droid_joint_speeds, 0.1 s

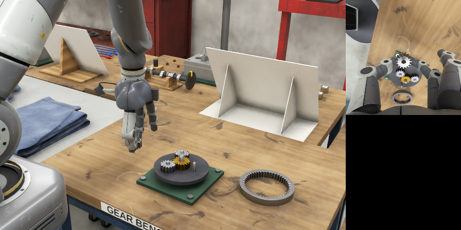R joints 20 33 28 114 -36 44 -5, 549 31 973, 0 0 -100, 96 29 0, 33, tips 0 -29 175, 30 95 176, 0 28 178, -30 95 176. Torso joints 846. Base. Camera -283 -513 1500, 81 42 -42, 46 -89 1

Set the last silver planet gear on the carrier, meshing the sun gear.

[0.24, 0.06, -0.19, -0.19, 0.16, 0.06, 0.07, 0.88, 0.000, 0.000, 0.000, 0.000, 0.000, 0.000, 0.000, 0.000, 0.000, 0.000, 0.000, 0.000, 0.000, 0.000, 0.000, 0.00]
